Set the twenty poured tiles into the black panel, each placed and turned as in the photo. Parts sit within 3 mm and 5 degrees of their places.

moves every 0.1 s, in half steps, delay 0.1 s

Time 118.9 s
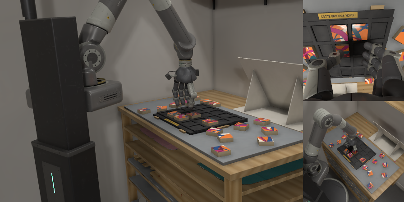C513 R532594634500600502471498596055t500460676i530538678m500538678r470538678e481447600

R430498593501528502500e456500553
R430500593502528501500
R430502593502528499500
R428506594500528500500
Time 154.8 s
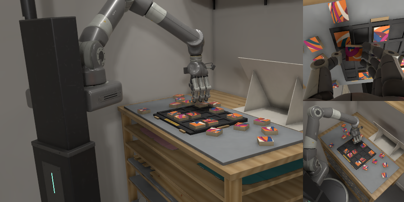C513 R552594648501600497512497401046t500465676i530534678m500534678r470533678e469472643

R496500408498576501500e503506503
R496500408498576501500e507508504
R497500410500576500500e511512503
R497502410500576500500
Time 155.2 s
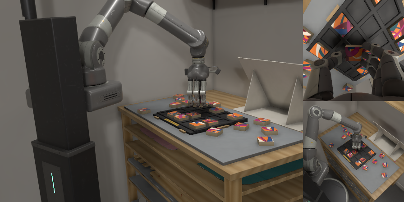C513 R551594627499600497454497411046t500465676i530534678m500534678r470533678e470474643

R496508408498576501500
R496514414499570502500
R497520441499550502500
R498526468498526501500
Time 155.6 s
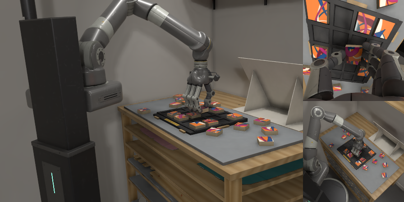C513 R551596610497600499416497445046t500465676i530534678m500534678r470533678e474477644

R499526488
R499524498
R502518499500500500500
R500512500
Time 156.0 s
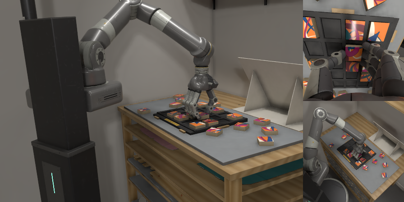C513 R550602605497600498410496456046t500465676i530534678m500534678r470533678e477481645

R501508502
R501506502
R500502500
hold
